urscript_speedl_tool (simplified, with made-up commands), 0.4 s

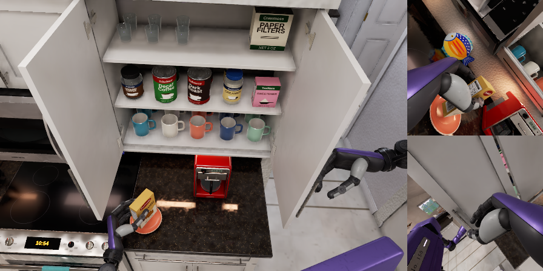R 481 892 566, -64 34 -69, -73 0 68, 24, tips 26 57 217, 37 107 219, 7 107 219, -22 108 213, -48 112 191. L -284 1356 728, 71 -2 70, 70 2 -71, 46, tips 25 -42 217, 36 -115 220, 6 -115 219, -22 -113 212, -48 -113 191. Camera 2467, 3 74 68, 100 -3 0

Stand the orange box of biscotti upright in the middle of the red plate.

right: speedl(in_tool([0.000, 0.000, 0.000, 0.00, 0.00, 0.00]), a=5)
right: rq_move(219)
right: set_thumb([0.000, 0.000, 0.000])
right: set_index([0.000, 0.000, 0.000])
right: set_middle([0.000, 0.000, 0.000])
right: set_ring([0.000, 0.000, 0.000])
right: set_little([0.000, 0.000, 0.000])
left: speedl(in_tool([-0.004, -0.001, -0.004, 0.01, 0.00, 0.00]), a=5)
left: rq_move(207)
left: set_thumb([0.000, 0.000, 0.000])
left: set_index([0.000, 0.000, 0.000])
left: set_middle([0.000, 0.000, 0.000])
left: set_ring([0.000, 0.000, 0.000])
left: set_little([0.000, 0.000, 0.000])
